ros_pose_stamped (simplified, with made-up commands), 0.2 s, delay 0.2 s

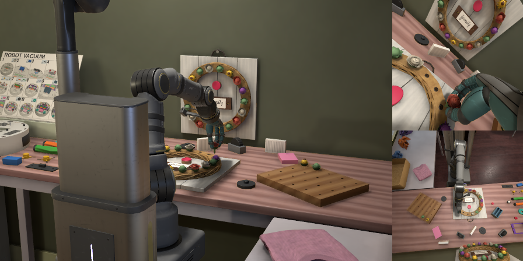R 548 34 864, 0 0 -100, 99 -14 0, 22, tips 13 21 104, 20 56 105, 5 55 105. Base. Camera -1119 -681 1381, 88 41 -25, 43 -90 0
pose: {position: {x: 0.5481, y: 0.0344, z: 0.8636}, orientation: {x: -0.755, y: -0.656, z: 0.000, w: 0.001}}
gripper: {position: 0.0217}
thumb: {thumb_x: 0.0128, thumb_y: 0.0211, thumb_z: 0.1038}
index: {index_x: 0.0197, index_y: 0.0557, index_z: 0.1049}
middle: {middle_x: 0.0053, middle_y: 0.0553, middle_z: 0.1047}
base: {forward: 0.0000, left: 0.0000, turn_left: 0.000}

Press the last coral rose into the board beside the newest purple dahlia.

pose: {position: {x: 0.5478, y: 0.0364, z: 0.8576}, orientation: {x: -0.758, y: -0.652, z: 0.000, w: 0.001}}
gripper: {position: 0.0097}
thumb: {thumb_x: 0.0136, thumb_y: 0.0345, thumb_z: 0.1005}
index: {index_x: 0.0189, index_y: 0.0490, index_z: 0.1031}
middle: {middle_x: 0.0046, middle_y: 0.0496, middle_z: 0.1020}
base: {forward: -0.0002, left: 0.0000, turn_left: 0.000}
